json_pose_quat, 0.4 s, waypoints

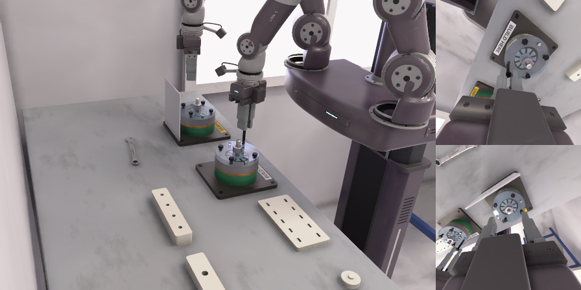R 348 -379 1053, 0 0 -100, -33 -94 0, 56. L 295 -105 996, 0 -1 -100, 93 37 0, 12. Base. Camera 844 872 1527, -38 -79 -47, -91 41 6
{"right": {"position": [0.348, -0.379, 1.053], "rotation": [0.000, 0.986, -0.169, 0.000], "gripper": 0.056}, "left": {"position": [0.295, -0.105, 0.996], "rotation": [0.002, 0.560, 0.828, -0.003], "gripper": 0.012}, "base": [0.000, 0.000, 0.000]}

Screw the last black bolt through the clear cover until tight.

{"left": {"position": [0.295, -0.106, 0.985], "gripper": 0.000}}
